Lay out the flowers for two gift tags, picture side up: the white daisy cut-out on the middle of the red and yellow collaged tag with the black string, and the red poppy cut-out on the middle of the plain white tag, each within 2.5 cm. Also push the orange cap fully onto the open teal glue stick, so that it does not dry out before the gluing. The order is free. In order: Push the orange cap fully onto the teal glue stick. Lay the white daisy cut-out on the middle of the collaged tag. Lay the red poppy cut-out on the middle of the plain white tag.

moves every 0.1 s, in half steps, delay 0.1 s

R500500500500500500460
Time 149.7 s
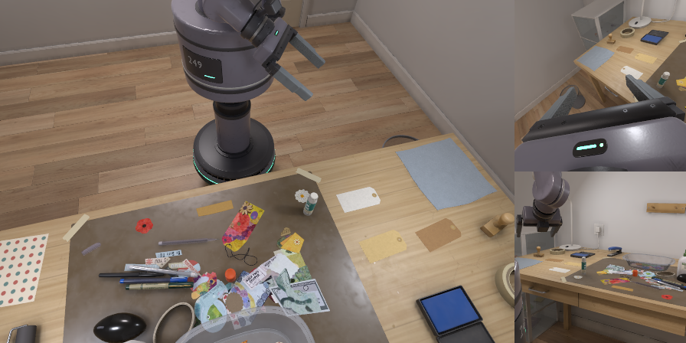C556 R540612391580553473466504406110e483500433

R494506486500502500460
R484516464502506502460
R472526438502512504500
R462532420502518504468
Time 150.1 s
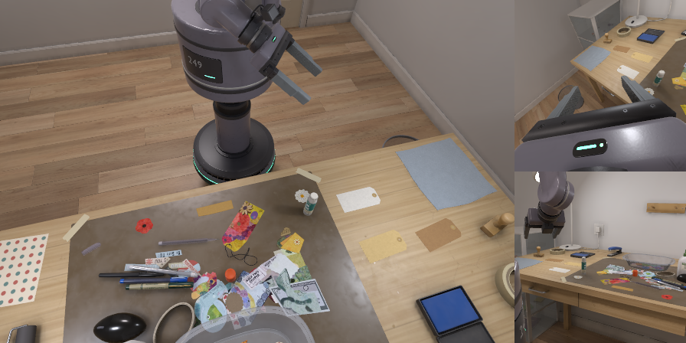C556 R537616383578554470462504408070e482503429

R456536410504520506500
R454540404504522506500
R454540402502524508500
R454540402502526508500
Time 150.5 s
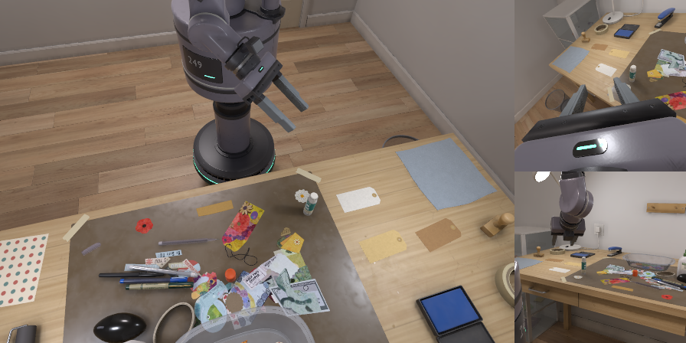C556 R529623366572558462450506414059e479508421

R454540402504528508500
R452540402504528508500
R452538404502528508500
R452538404502530508500
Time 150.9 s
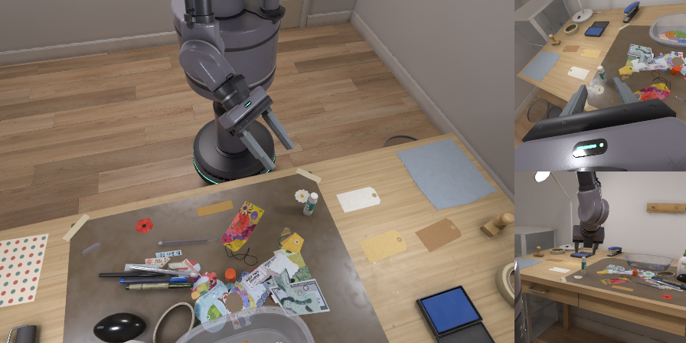C556 R517633342560563450433506426059e477519411

R452538402504530510500
R452538402504528510500
R452538404502526508500
R452538404502526508500
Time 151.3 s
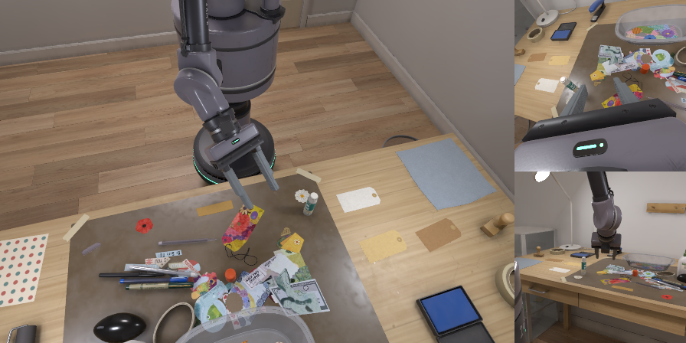C556 R508641323547567443421504439059e477526405

R454538406504526508500
R454536408502524508500
R458532416500522506500
R464526426500518504500
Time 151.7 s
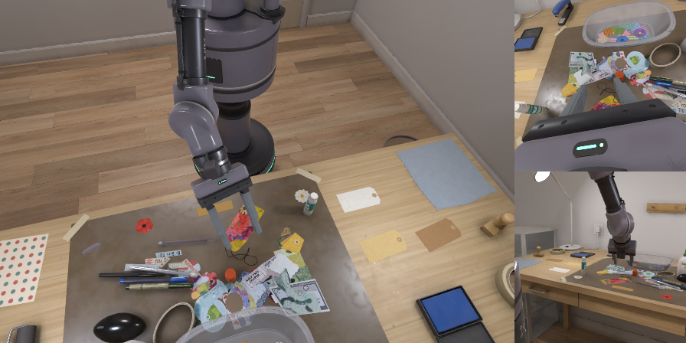C556 R499649303534571438412502453059e476539398

R472520442500514504500
R480514460500510504500
R488506476
R494502486
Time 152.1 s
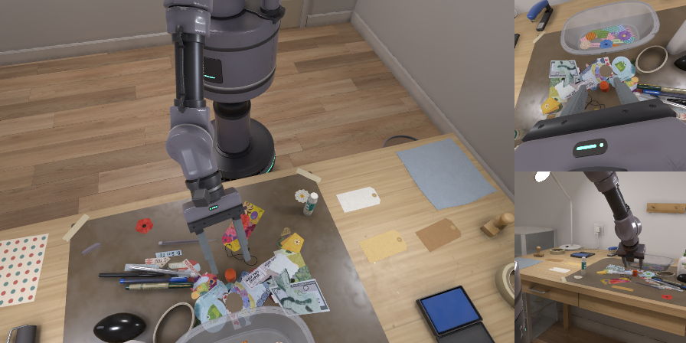C556 R493654292527572436408500461059e476550394

hold
hold
hold
hold
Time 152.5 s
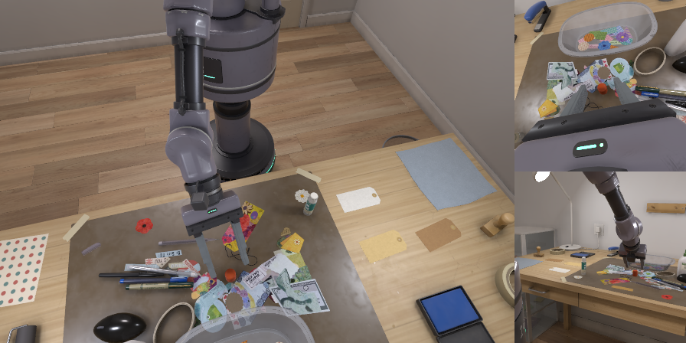C556 R493654292527572436408500461059e476551394

hold
R504520490
R506538482
R506540482
R504530486
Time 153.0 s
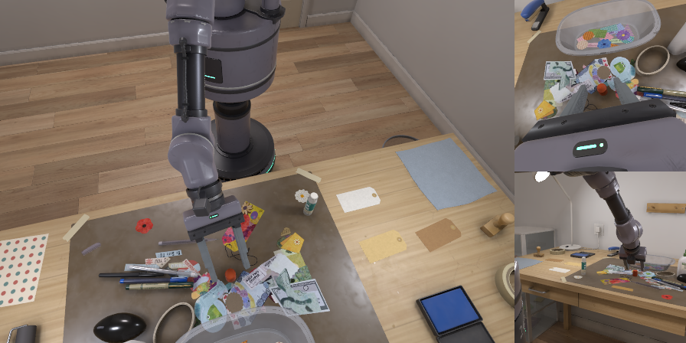C556 R494659289527572436408500461059e476558392

R502516492
hold
hold
hold
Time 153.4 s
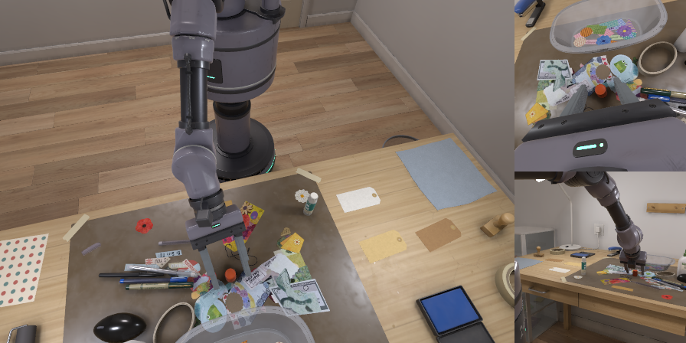C556 R494662288527572436408500461059e477561392

R500500500500500500460
R500500500500500500460
R500500500500500500460
hold
hold
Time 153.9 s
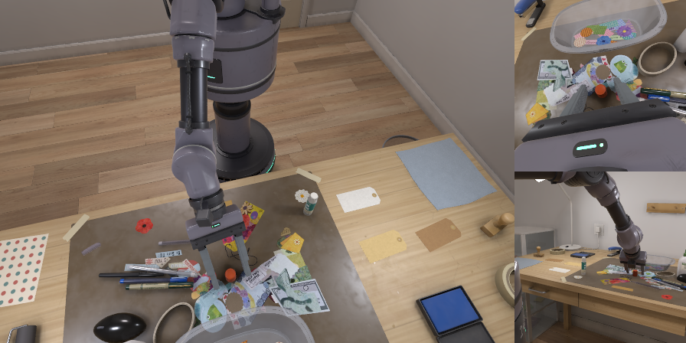C556 R494662288527572436408500461048e477561392

R500500500500500500463
hold
hold
R502496502
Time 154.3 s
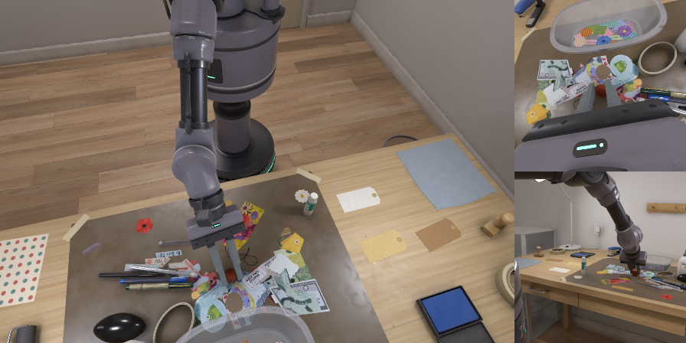C556 R494662288527572436408500461022e477561392

R508480510
R516462520
R530456538494498496500
R542458554488496492500
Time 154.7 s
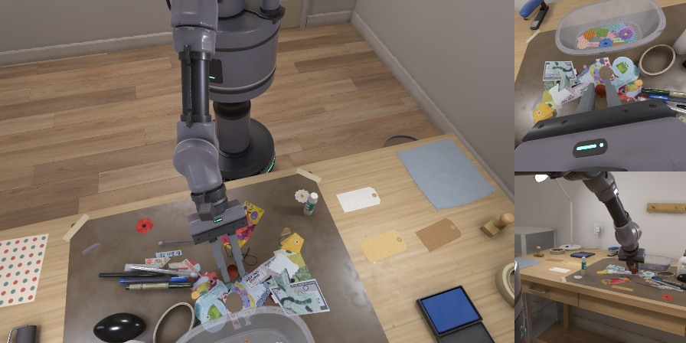C556 R497656291527571435408500461022e478551394

R550462562482494490500
R558468570480492490500
R562472574476492488500
R562474578474492486500
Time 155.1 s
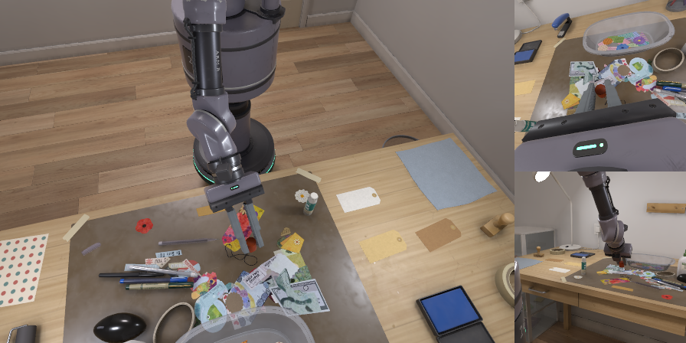C556 R508648305534560427410501457022e483540398

R562474578474492486500
R564474576474490486500
R562474574476490486500
R560474574478492488500
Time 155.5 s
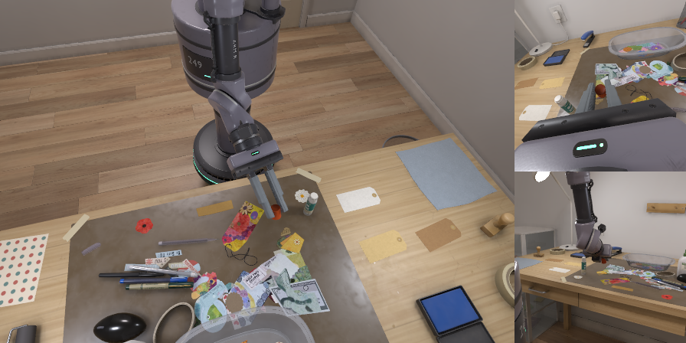C556 R522643322543542420412500452022e490538399

R554478568482494490500
R546482556484494490500
R534488540
R524492528
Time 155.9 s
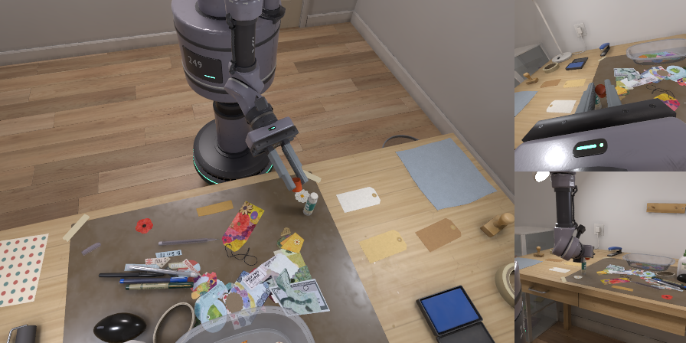C556 R532638336549529417414500449022e497539400

R514496518
R506498508
R504500504
hold
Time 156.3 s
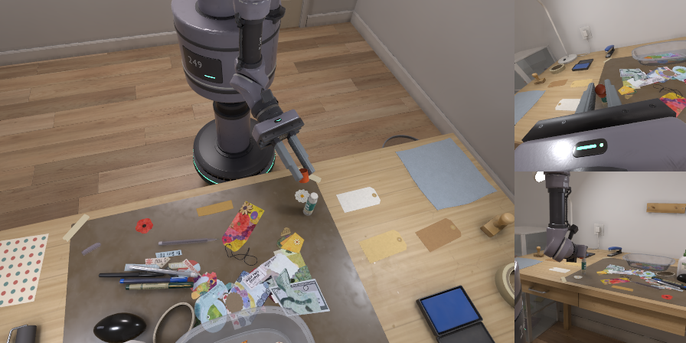C556 R534637339549528418414500449022e499539401

hold
hold
hold
R508504484
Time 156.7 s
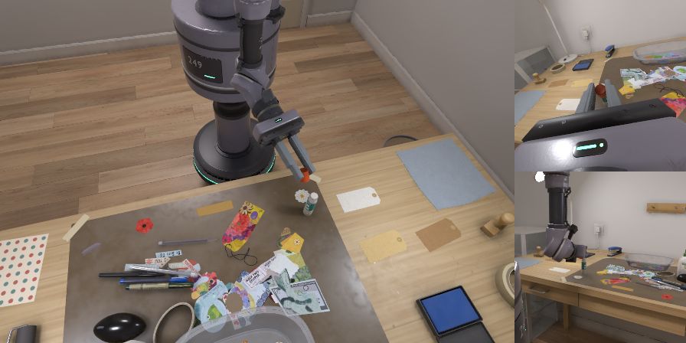C556 R535637339549528418414500449022e499539401

R516510470
R518512468
R516508472
R512504478
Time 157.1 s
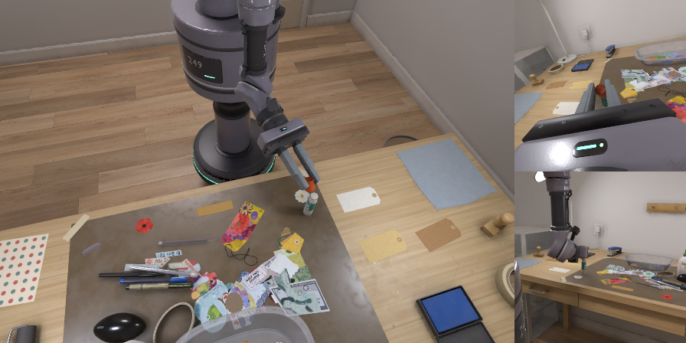C556 R538639333550528418414500448022e501542400

R510504484
R508502490506500504500
R506502492514500508500
R504504494522500514500
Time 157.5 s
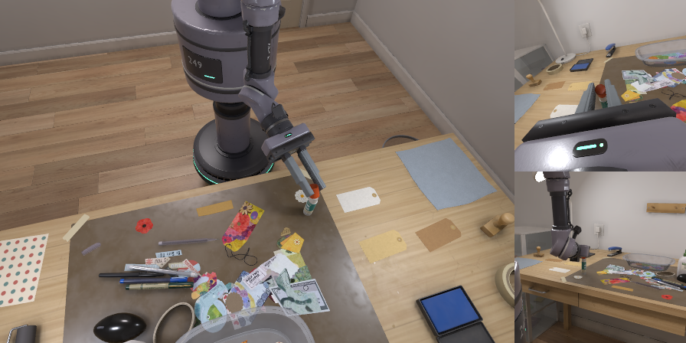C556 R540640330549531419414500448022e502541401

R504504494528500518500
R502504496532500520500
R502504496534500520500
R502506496532500518500
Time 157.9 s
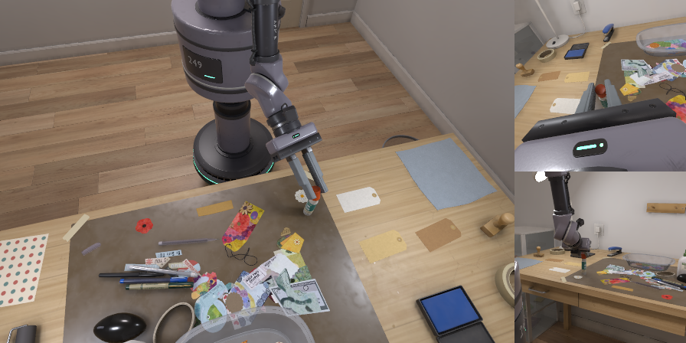C556 R541641329543556429414500448022e502530407

R502506498528500516500
R500506500522500514500
R498508502516500510500
R500504500508500506500
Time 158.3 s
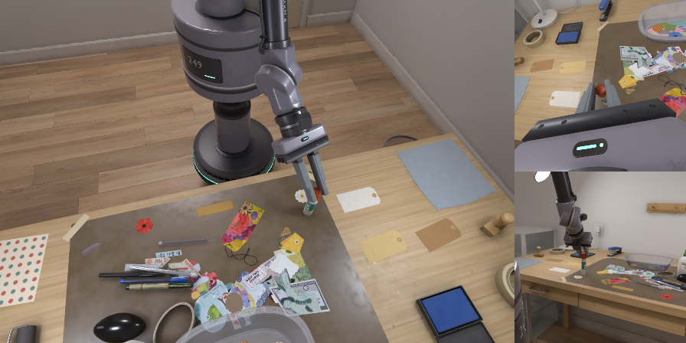C556 R541643328537571440414500449022e502526409

hold
hold
hold
R498508500
R498514500
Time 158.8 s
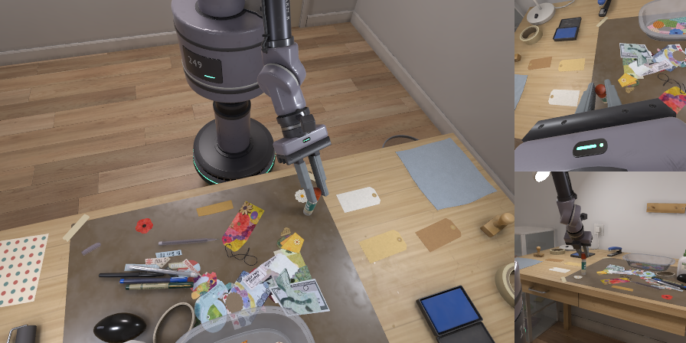C556 R541643328536572441414500448022e502527409

R500516500
R500514500
R500512500
R500514500
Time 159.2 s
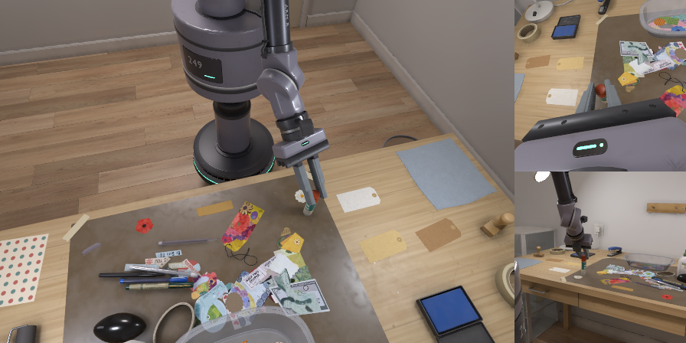C556 R541645328536572440414500448022e503528408

R502518500
R502522500
hold
hold
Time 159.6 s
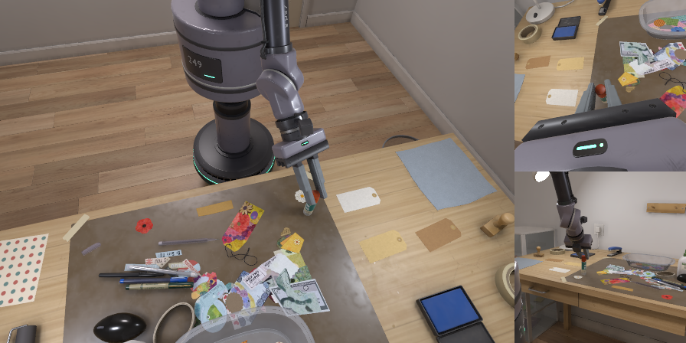C556 R541646328536571440414500449022e503529408

R500514498
R500508500
R500504500
R502500500
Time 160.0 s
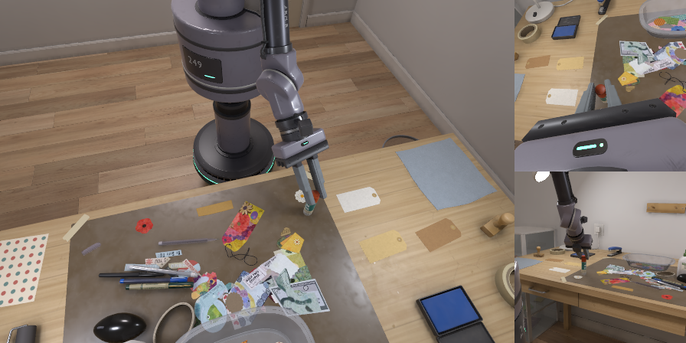C556 R541646328536572440414500448022e503528408

hold
R500500500
hold
hold
R500500500500500500538
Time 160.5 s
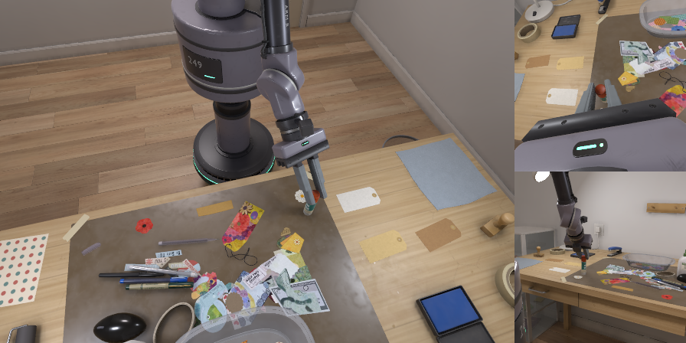C556 R541645328536572441414500448022e503528408

hold
hold
hold
hold
hold
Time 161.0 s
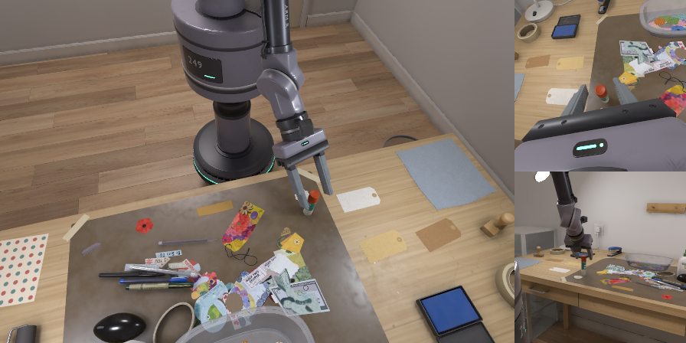C556 R541646328536572441414500448060e503528408

R500496502
R494480510
R490464522502500500500
R488468542504500502500
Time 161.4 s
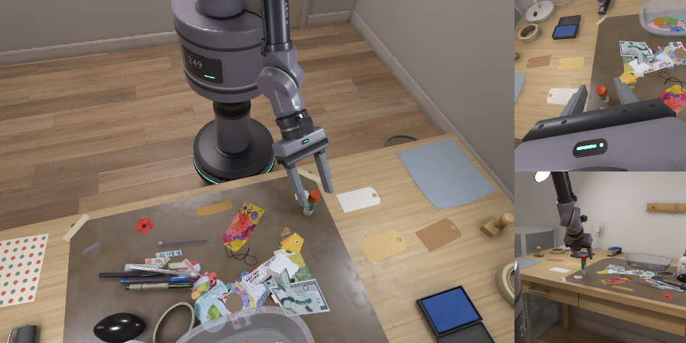C556 R540642330536572441414500448060e501524411

R490488556
R496534544504498502500
R498574524504498504500
R500582508504498502500
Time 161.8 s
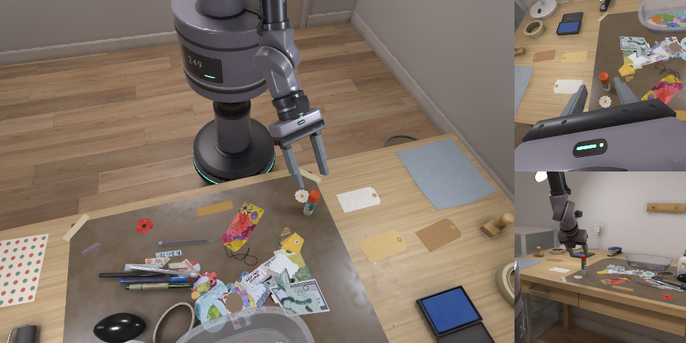C556 R538645339535574443415500448060e503525411

R500568504
R498548502502500502500
R498532500
R500516502
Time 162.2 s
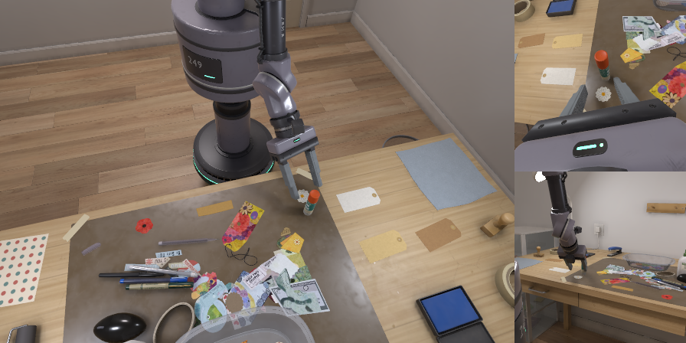C556 R538658340534576444415500447060e505533406

R500506500
hold
hold
hold
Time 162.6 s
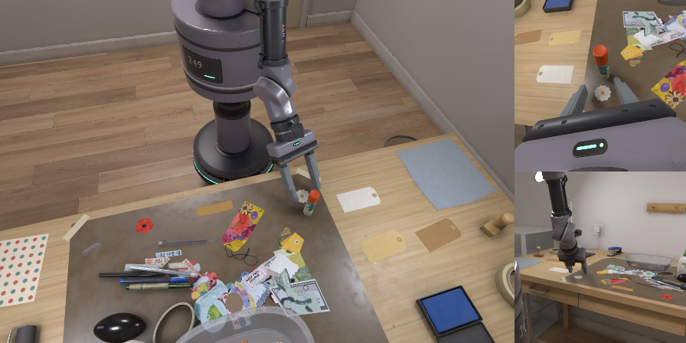C556 R538660340534576444415500447060e505534405

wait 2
R500510500500492500497
R502520502500486500500
R500522502500490500500
R500516502
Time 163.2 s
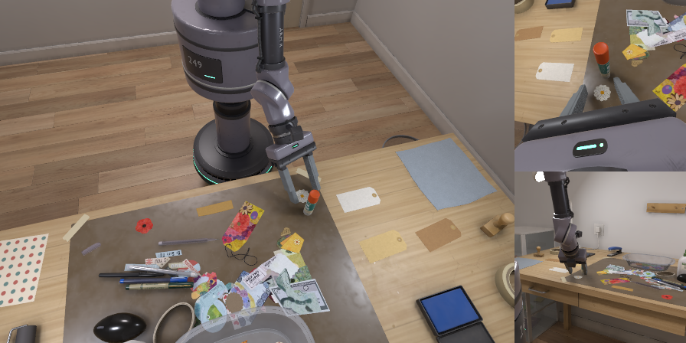C556 R539662340537576446418500442058e504537403

R500512500500500498497
R500508500
R500506500500500500497
hold
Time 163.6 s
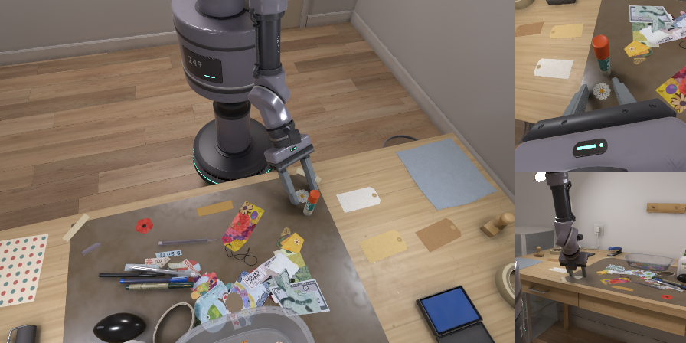C556 R538664340538575446419500442051e503538403

R502506500502500502497
hold
R500506498502500500497
hold
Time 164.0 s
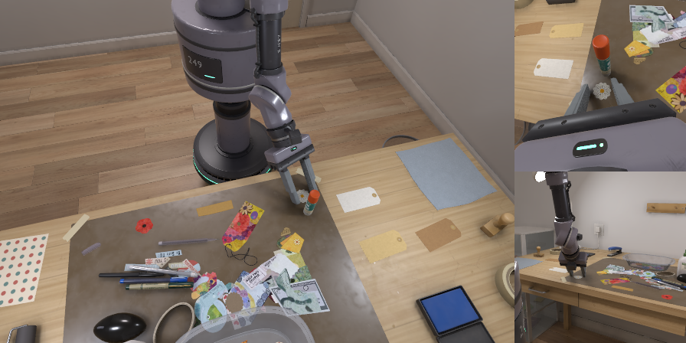C556 R538664340538576447419500442046e503538403

R502506500500500500497
hold
R502506500502498500497
hold
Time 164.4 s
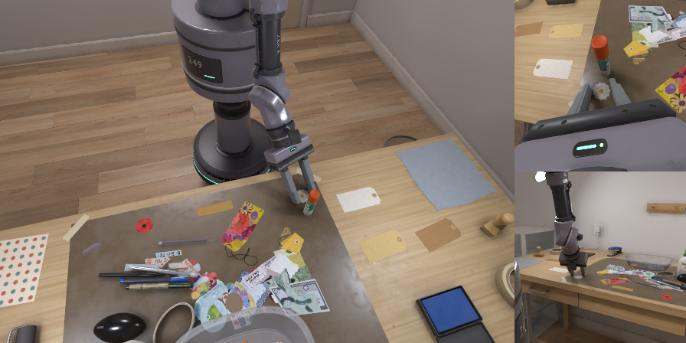C556 R538664340538575446419500442041e503538403

R504506502500500500497
hold
R502506500502500500497
R502506500
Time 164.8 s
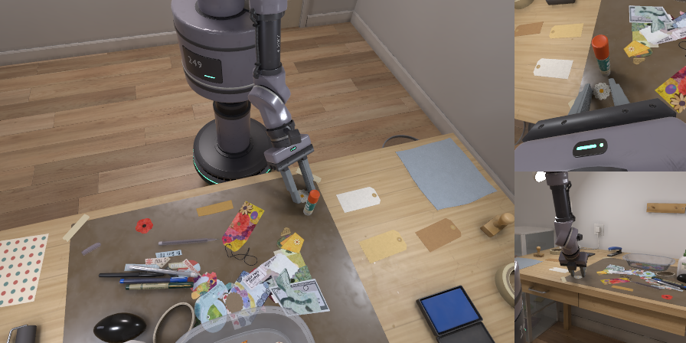C556 R538664340538575446419500442039e503538403

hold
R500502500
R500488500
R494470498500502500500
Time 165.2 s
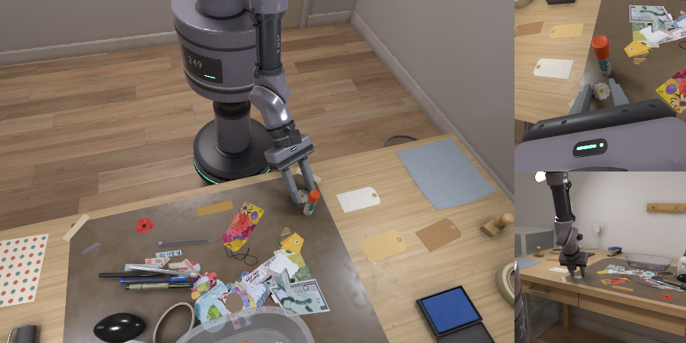C556 R538664340538576447419500442039e503537403

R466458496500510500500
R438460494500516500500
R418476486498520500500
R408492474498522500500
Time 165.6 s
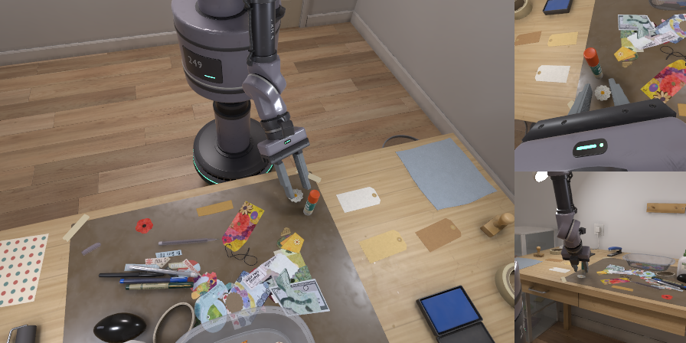C556 R529655339534575444414500449036e497530405

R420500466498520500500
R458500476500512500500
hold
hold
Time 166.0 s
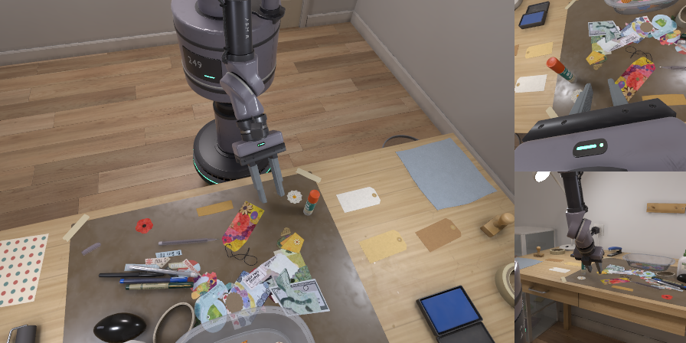C556 R516655334528575440409501458036e492530404

hold
R514502504500486500524
R530504508500474500500
R532506510500470500500
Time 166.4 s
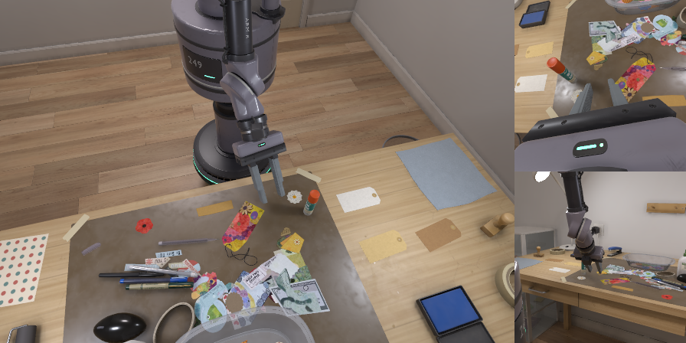C556 R517655334530575441411500455036e491530404

R530504510500468500500
R528504510502466500500
R526506510502466500500
R526508510500468500500
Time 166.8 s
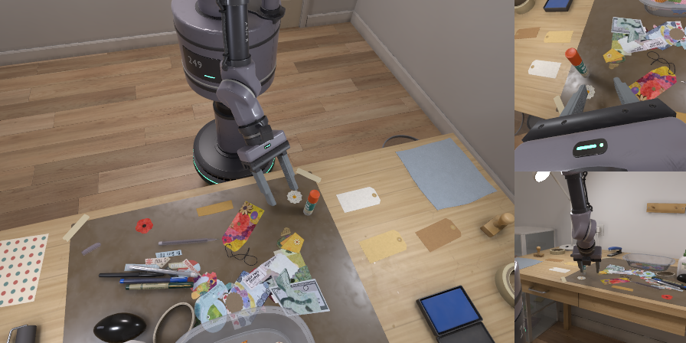C556 R525656337544576451426500433060e489533402

R526506510500468500500
R526508510500466500500
R526510512502468498500
R522512510502472500500
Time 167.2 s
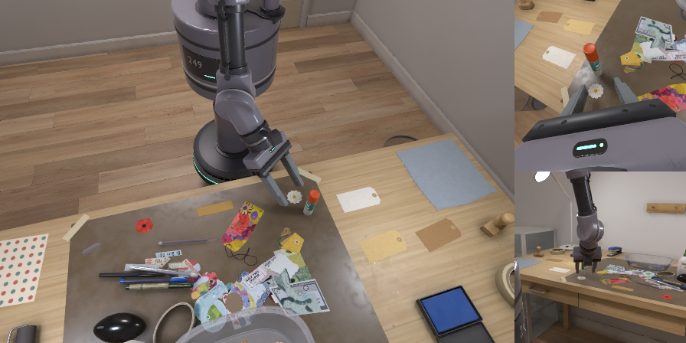C556 R531658339554576464445500417060e489536400

R518512508500476500500
R510508506500484500500
R504504502
hold
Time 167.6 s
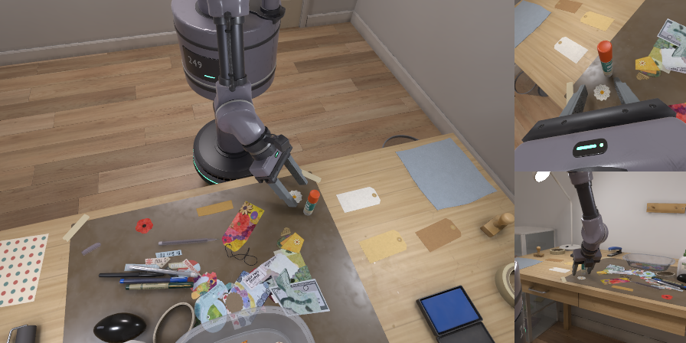C556 R534660340559576472458500409060e488539399

R502500500
hold
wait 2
R500508500500498500497
R500516500
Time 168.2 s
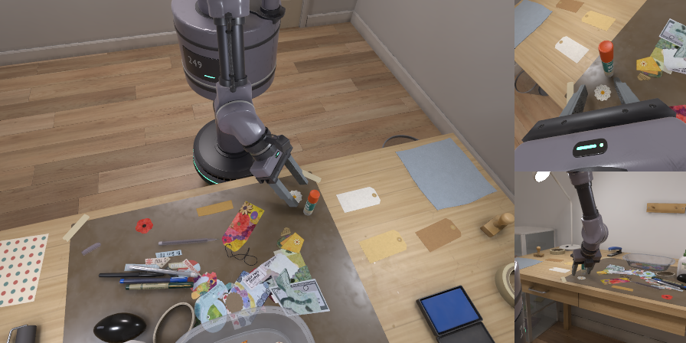C556 R534661341559576472458500409060e489540398

R500518498500498500500
R500514500
R500510500500500500497
R500506500
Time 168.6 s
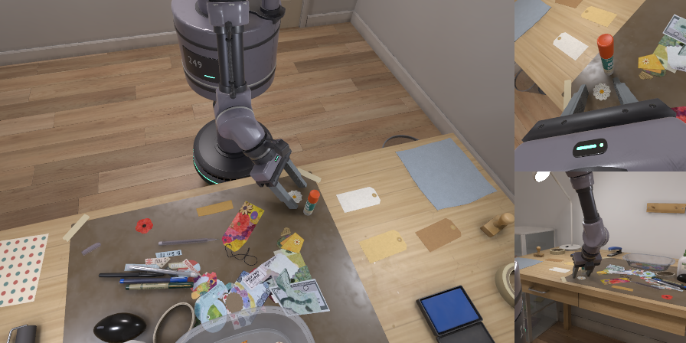C556 R534664340559576473459500409054e489543397

R502506500500500500497
hold
R502506500500500500497
hold
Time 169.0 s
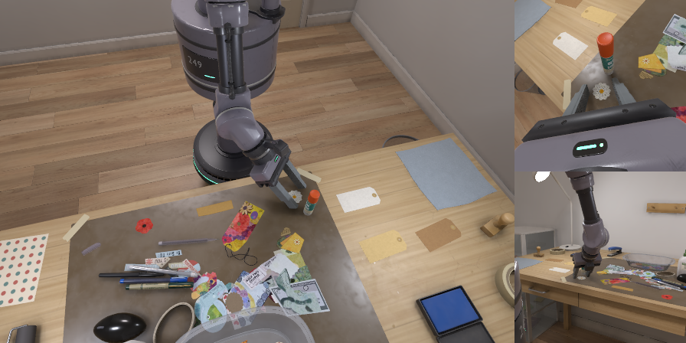C556 R534664340560576473459500409051e488543397

R500506500500500500497
hold
R500506498502500502497
hold
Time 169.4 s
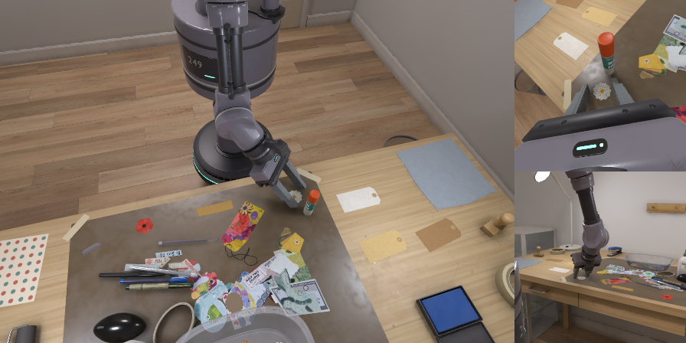C556 R534664341560575473459500409049e488543397

R502506500500500500497
hold
R502506500502500500497
hold
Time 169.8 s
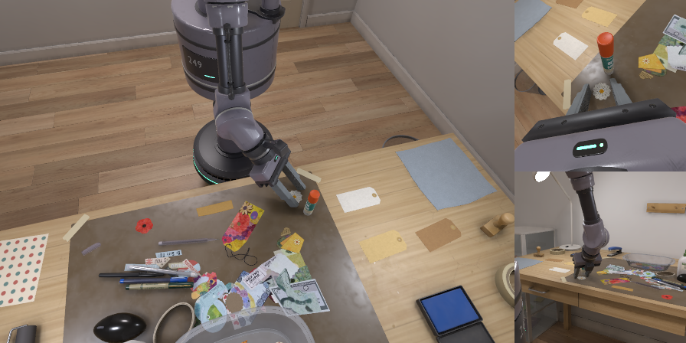C556 R534664340560575473459500409042e488543397

R502506502500500502497
hold
R502506502502500500497
hold
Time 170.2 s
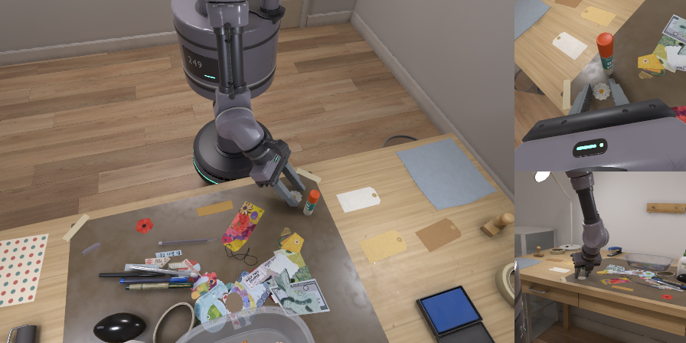C556 R534664340559576473459500409039e488543397

hold
R492488494500506500500
R480470486500514500500
R468464480500524500500
